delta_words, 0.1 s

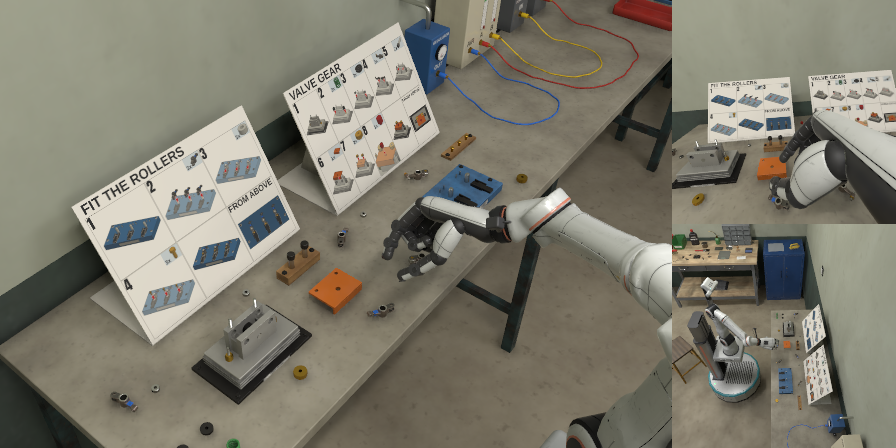R 117 958 967, -64 74 -21, -50 -19 85, 15, tips 21 40 177, 21 92 178, 9 62 105, -14 57 94, -30 56 84. Base. Camera 1099, 0 67 75, 100 0 0

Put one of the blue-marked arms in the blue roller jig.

R left 2 down 19 near 14 tipaway 1 ccw 5 tipright 7t499500500i500501500m500500501r500500500l500500500 B500500500
